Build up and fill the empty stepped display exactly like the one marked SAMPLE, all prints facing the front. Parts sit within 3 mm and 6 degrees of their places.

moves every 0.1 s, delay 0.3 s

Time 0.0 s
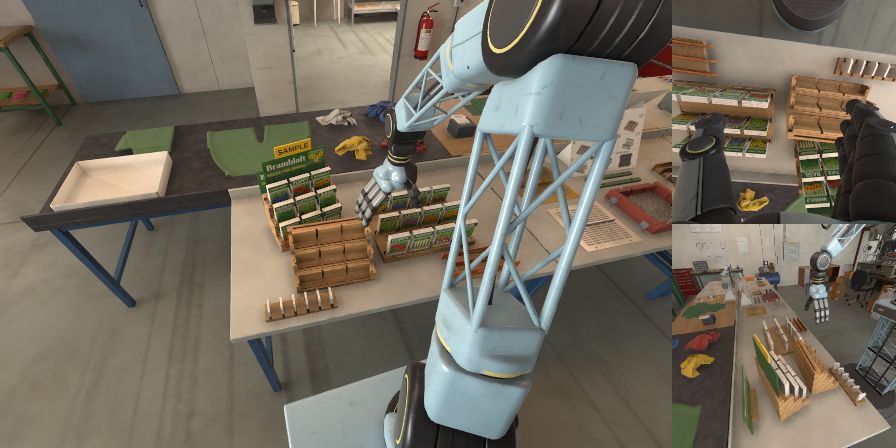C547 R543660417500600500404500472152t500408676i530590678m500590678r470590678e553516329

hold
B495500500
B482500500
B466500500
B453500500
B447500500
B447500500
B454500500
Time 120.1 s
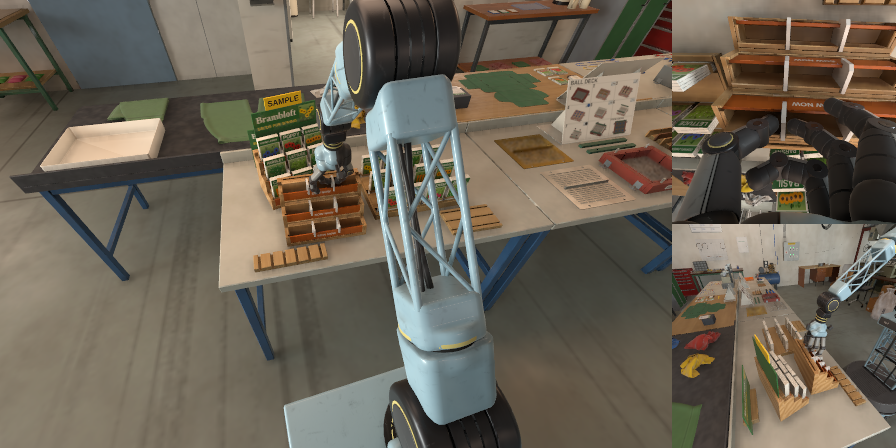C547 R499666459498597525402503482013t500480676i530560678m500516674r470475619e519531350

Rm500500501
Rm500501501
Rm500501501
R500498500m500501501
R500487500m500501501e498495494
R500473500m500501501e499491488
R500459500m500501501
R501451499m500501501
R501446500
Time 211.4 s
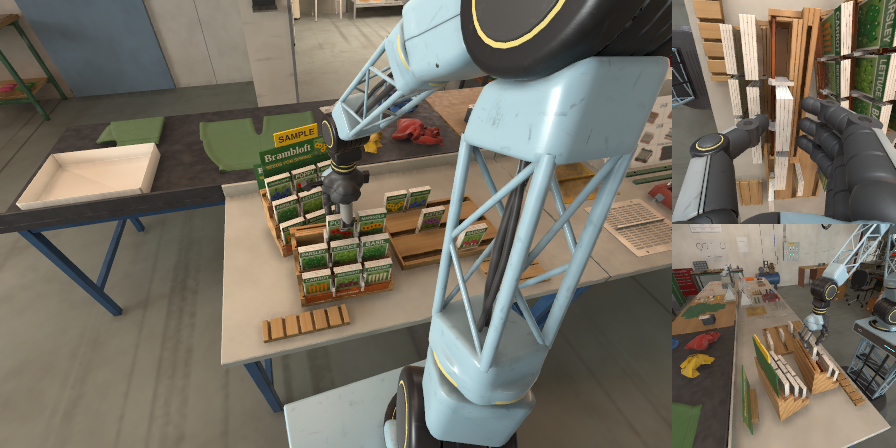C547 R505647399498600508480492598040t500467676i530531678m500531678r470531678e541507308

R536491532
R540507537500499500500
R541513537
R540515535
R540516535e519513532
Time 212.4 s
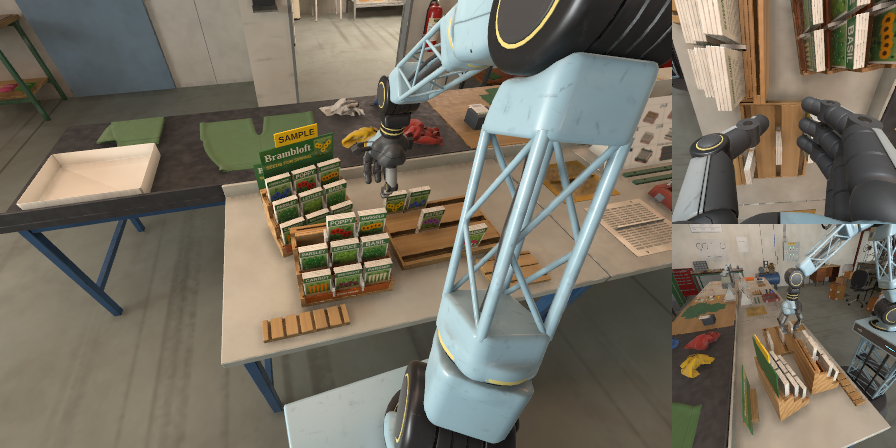C547 R539645429498600507479492597040t500467676i530531678m500531678r470531678e554515327

R539516535
R539516535
R539516535501499500500
R538517534
R537520534e522528527
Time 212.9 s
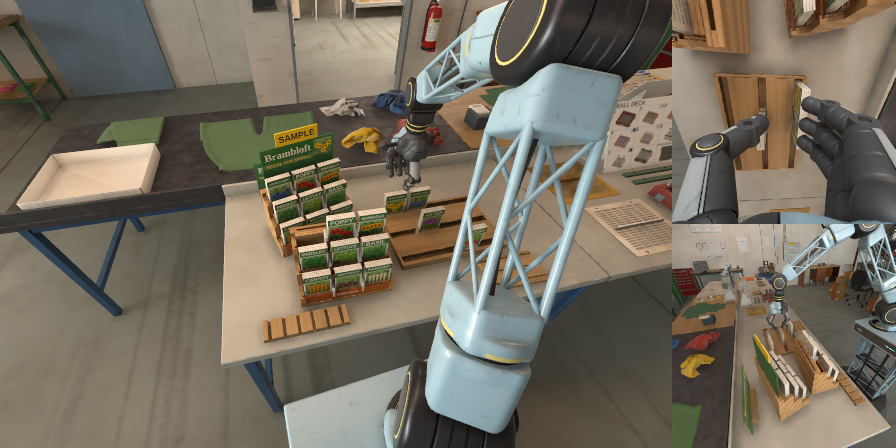C547 R560653447498600507478492597040t500467676i530531678m500531678r470531678e563526342

R533527529e521529527
R526533523
R516533514
R506527506
R501515501
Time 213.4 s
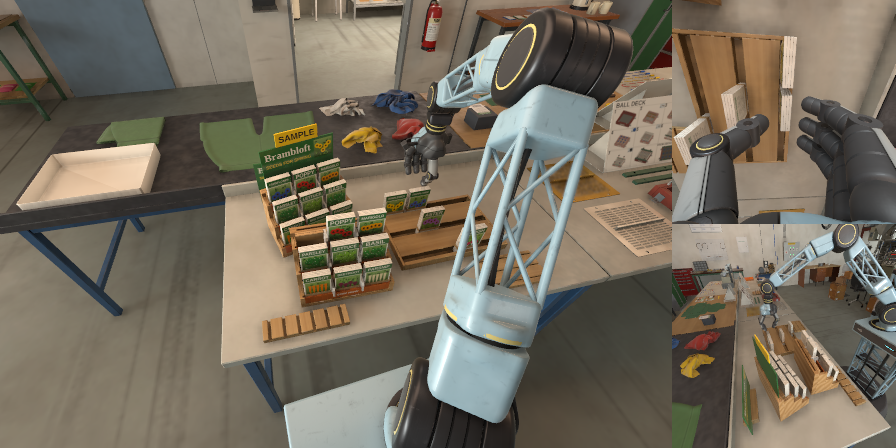C547 R577665463498600507477492597040t500467676i530531678m500531678r470531678e574541357

hold
hold
hold
R499507500t500504500i500496500m500496500r500496500
R499514500t500506500i500495500m500495500r500495500
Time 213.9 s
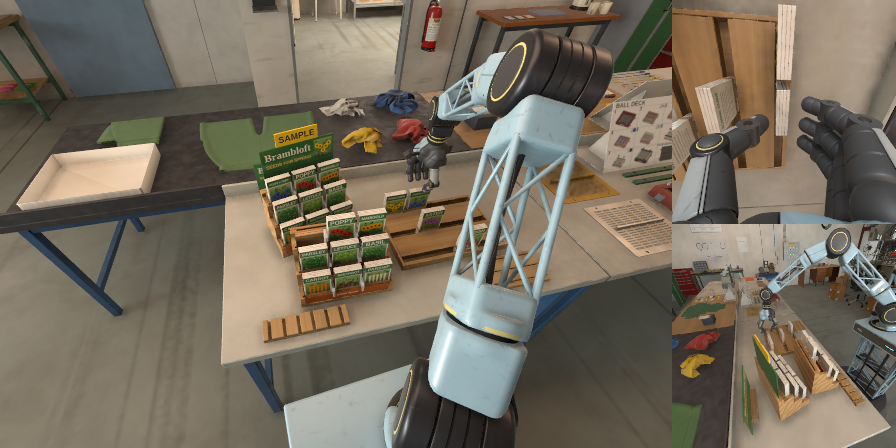C547 R579673465498600508477492597040t500467676i530531678m500531678r470531678e575545360

R499518499i500495500m500495500r500495500
R500517499t500506500i500495500m500495500r500495500
R500515499t500506500i500495500m500495500r500495500
R500514500t500506500i500495500m500495500r500495500
R500509500t500506500i500495500m500495500r500495500
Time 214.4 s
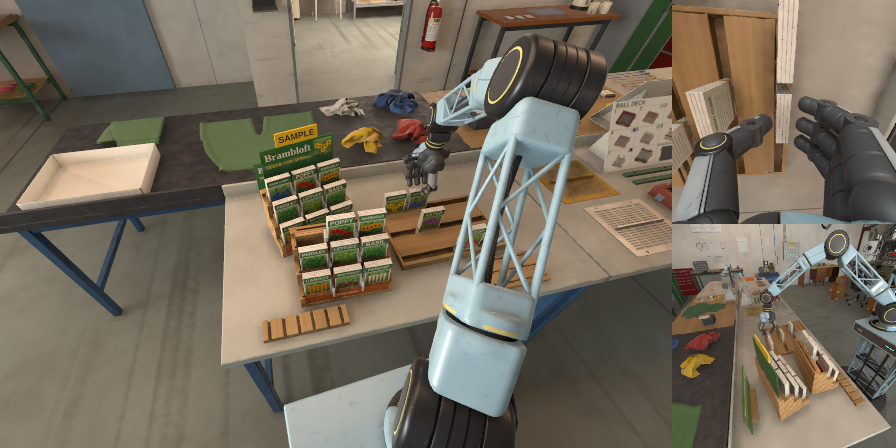C547 R579679465498600508477492597029t500473676i530526678m500525678r470526678e575547362

Rt500506500i500495500m500495500r500495500
Rt500506500i500495500m500495500r500495500
Rt500502500i500499500m500499500r500499500
Rt500505498i500498499m500498499r500498499
Rt500509496i500496498m500496498r500496498
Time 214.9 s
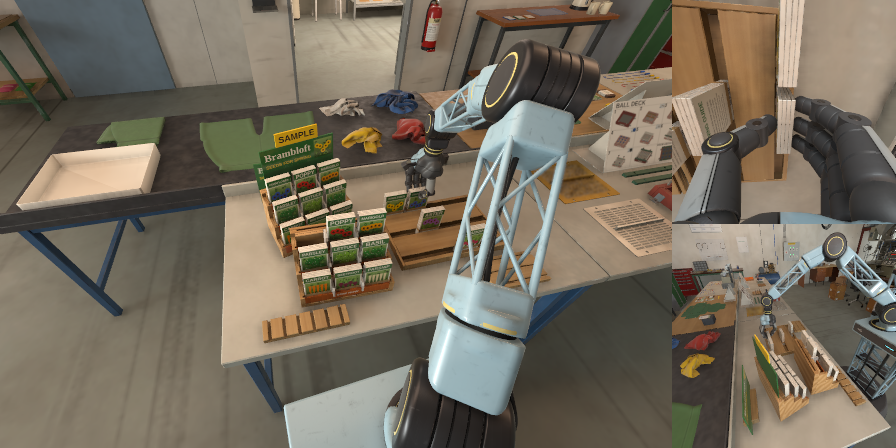C547 R579683465498600508477492597017t500479677i530519679m500519679r470519679e576549364

R500499500t500511495i500494498m500494498r500495498
R500496500r500495498
R500485500t500511496i500494498m500494498r500494498
R500472500t500510496
R500458500
R500448500
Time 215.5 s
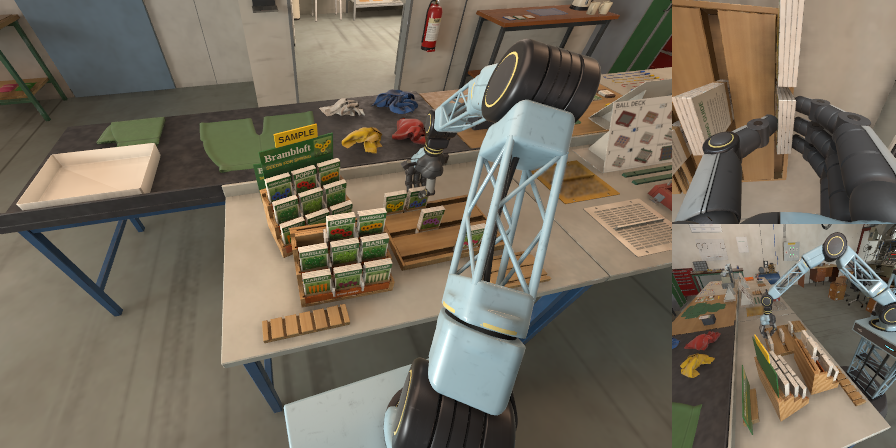C547 R579682464498600508477492597015t500481676i530519678m500519678r470519678e575548363

R499443500
R498442499
R493444495
R486447490e491479478
R475454482e488477475
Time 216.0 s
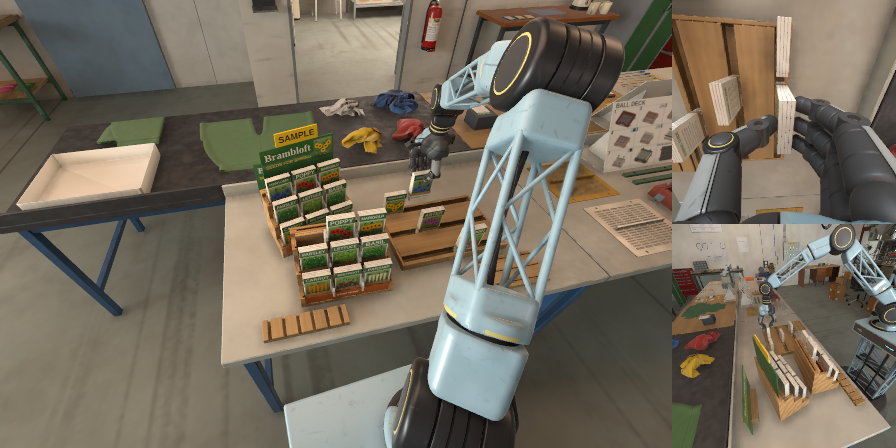C547 R579661465498600509477491597015t500481676i530519678m500519678r470519678e573540356

R466464475
R459475470
R456482468
R455486467499501500500
R454486467
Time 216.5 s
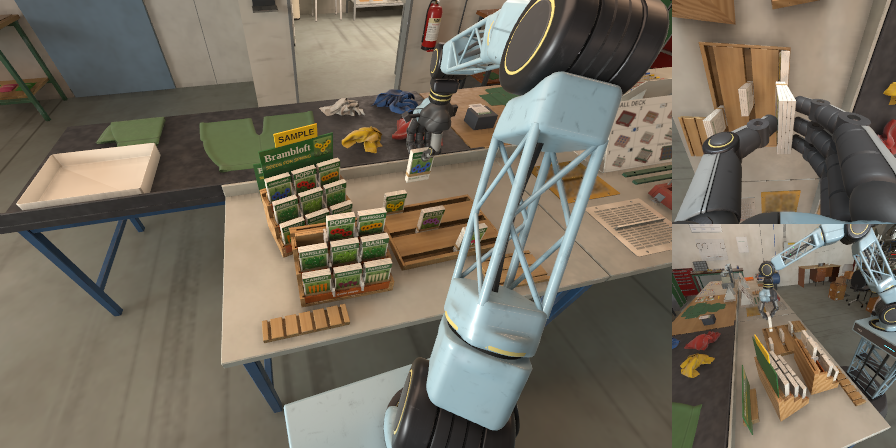C547 R567635456498600509477491597015t500481676i530519678m500519678r470519678e565525340

R454485467
R454486467
R455486467
R455486466499501500500
R455485466
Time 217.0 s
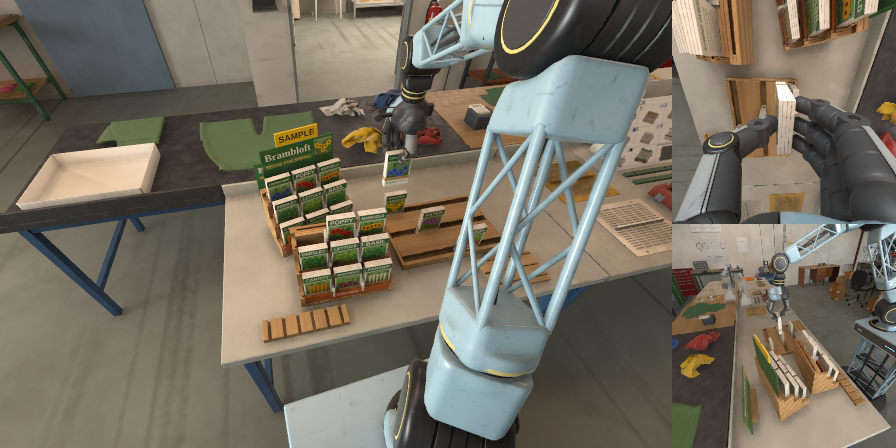C547 R544627439499600509478491597015t500481676i530519678m500519678r470519678e553514325

R455486467
R455486467
R455486467
R455486467
R454486467499501501500
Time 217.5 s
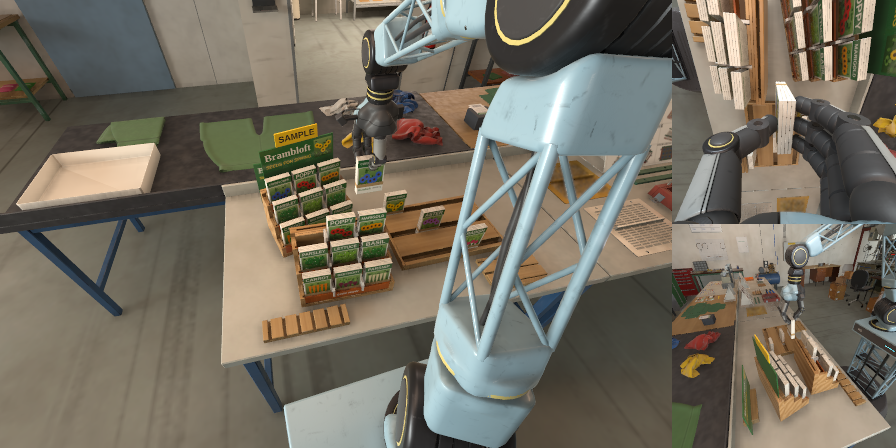C547 R521620422499600509479491597015t500481676i530519678m500519678r470519678e544508310

R454487467
R456489467
R459498469
R463508474
R473521481
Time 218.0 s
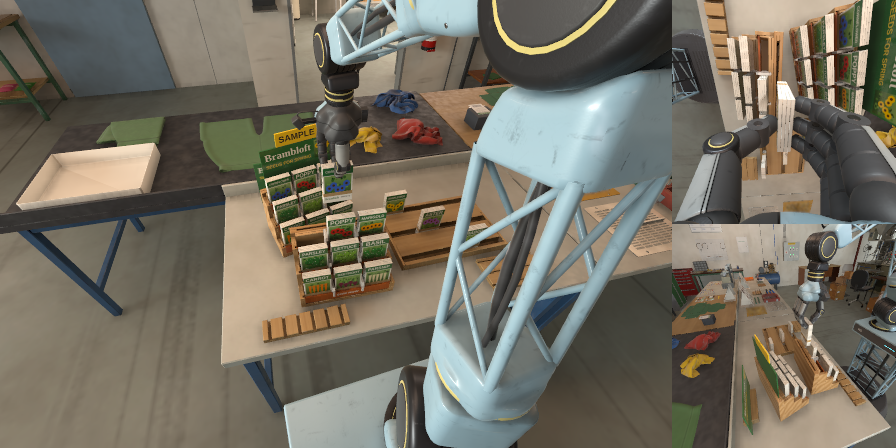C547 R498613405498600508480491598015t500481676i530519678m500519678r470519678e538505298

R484530488500501500500
R493535494
R497535497e502504519
R500533499
R501527500
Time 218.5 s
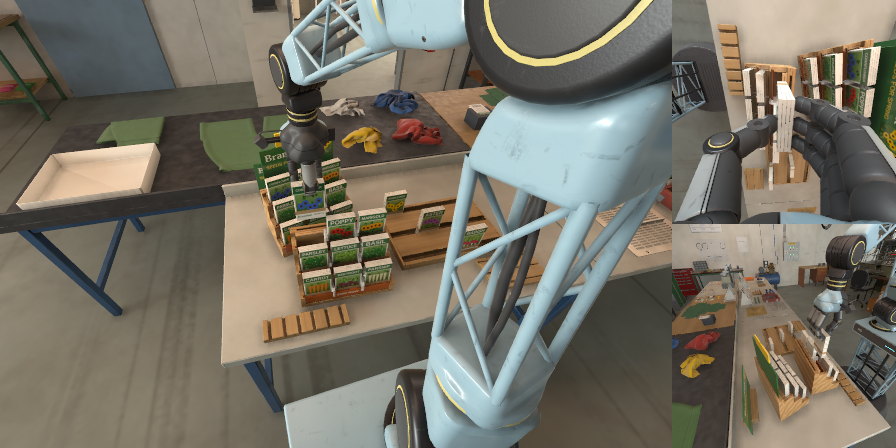C547 R484620395499600508480492598015t500481676i530519678m500519678r470519678e536505297

R500516500
hold
hold
hold
hold
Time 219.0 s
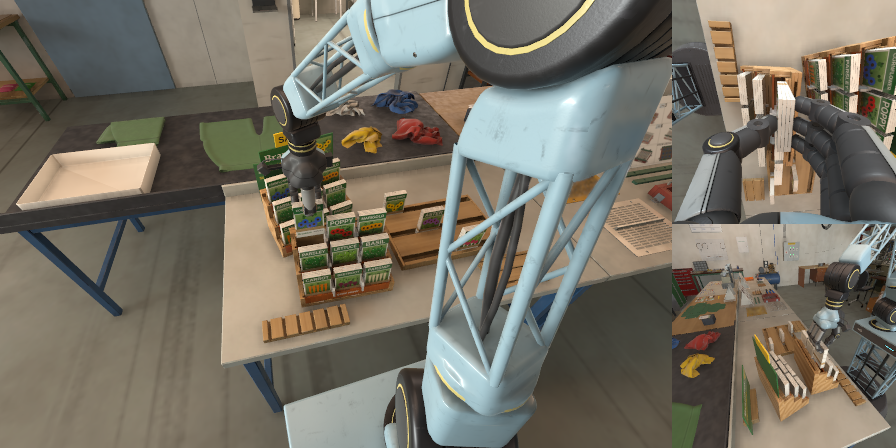C547 R483635395499600508481492598015t500481676i530519678m500519678r470519678e537507305

R499501498499499500500
R498502497
R498506497
R500509499
R502513500
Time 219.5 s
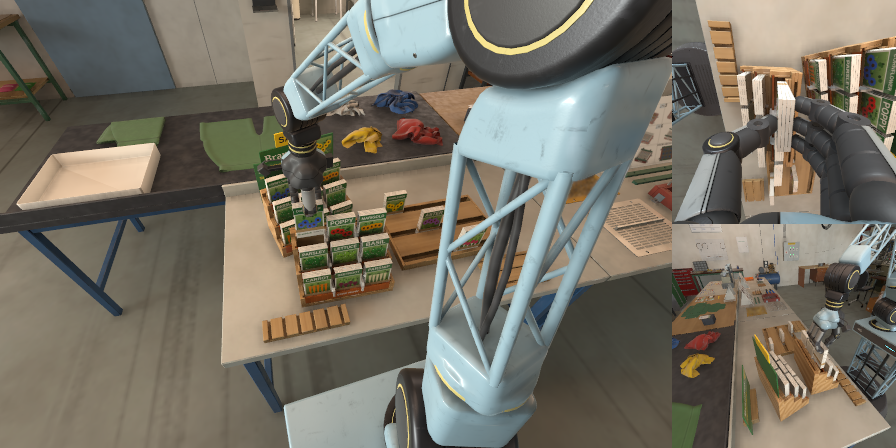C547 R482635394499600508480492598015t500481676i530519678m500519678r470519678e537507305

R502516502
R501520501
R500522500
R501522499
R501519500
